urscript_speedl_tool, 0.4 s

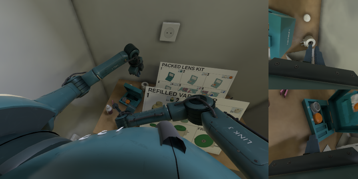R -23 555 301, 14 71 69, 47 -66 59, 0. L 30 413 501, 21 93 30, 39 -36 85, 9. Base. Head 17 49. Camera 578, 0 75 66, 100 0 0

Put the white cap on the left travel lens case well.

speedl(in_tool([0.000, 0.000, 0.000, 0.00, 0.00, 0.00]), a=5) # right
rq_move(255) # right
speedl(in_tool([0.068, -0.031, 0.098, 0.20, 0.10, -0.68]), a=5) # left
rq_move(144) # left
set_base([0.000, 0.001, 0.000])
set_head([0.00, 0.00])
